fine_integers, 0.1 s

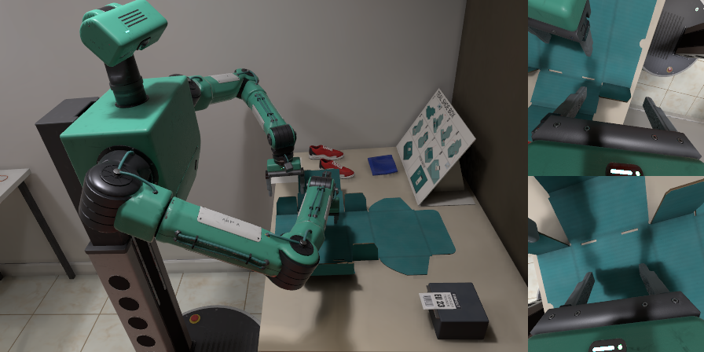R 487 207 39, -1 40 -92, 100 -4 -3, 80. L 368 271 117, -1 -7 -100, -100 -8 1, 100. Base. Camera 497 -858 940, -15 82 -55, 99 9 -12
48731,20689,3889,-20336,-19393,-3948,7956,36837,27090,11740,22646,-20970,623,10028,0,0,0

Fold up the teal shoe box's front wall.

48752,21683,3234,-19651,-19982,-4219,7956,36334,26872,11267,22029,-21599,666,10028,-1,-7,2
